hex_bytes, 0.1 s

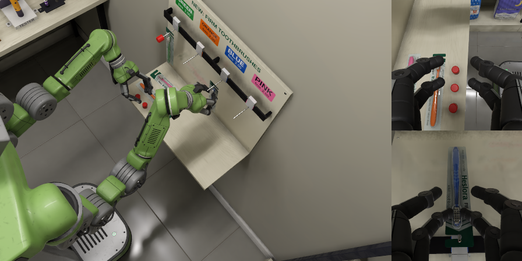R 146 1098 597, 55 69 47, -64 0 77, 40, tips 18 -28 147, 18 28 147, -18 11 148, -18 -12 147. L -89 1250 674, 54 72 -44, -72 12 -68, 36, tips 18 26 147, 18 -26 147, -18 -26 147, -18 26 147. Base. Camera 1389, 9 92 39, 100 -10 0

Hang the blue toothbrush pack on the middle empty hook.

7FF7F9808800800800AE0800800800800800800800800800800800800800800800800800800B58800800800800800800800800800800800800800800800
